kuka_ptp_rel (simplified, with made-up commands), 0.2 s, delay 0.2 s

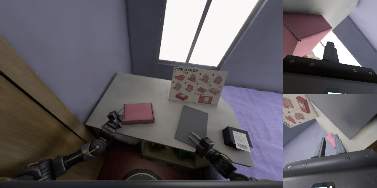R joints -14 57 -53 107 32 -2 -30, 381 -327 78, 85 36 -38, -47 19 -86, 26. L joints 13 28 -61 102 35 -33 -32, 543 142 119, 90 -22 -36, 43 46 78, 0. Torso joints 907. Base. Head 0 49. Camera 128 0 780, 66 0 -75, 0 -100 0

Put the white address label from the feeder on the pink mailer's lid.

R: PTP_REL {A1 -4.76, A2 0.24, A3 1.76, A4 -3.53, A5 6.40, A6 4.36, A7 1.52}
L: PTP_REL {A1 2.65, A2 -0.64, A3 -0.12, A4 1.63, A5 -1.03, A6 -8.94, A7 -5.82}
L: GRIP(0.2)
